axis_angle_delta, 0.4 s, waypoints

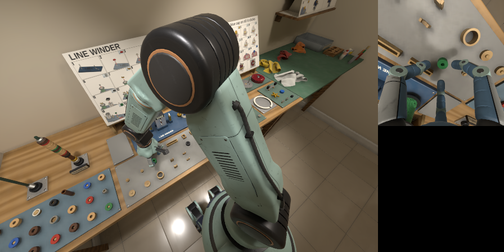R 361 180 45, 0 0 -100, -17 99 0, 49, tips 0 -32 146, 28 16 147, -28 16 146. Base. Camera 37 171 669, 50 -32 -80, -53 -85 0

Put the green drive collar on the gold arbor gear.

position: -0.2 0.4 -1.2; rotation: 0.49 -0.25 0.83 0.8; gripper: 4.9; thumb: 0.0 0.0 0.0; index: 0.0 0.0 0.0; middle: 0.0 0.0 0.0
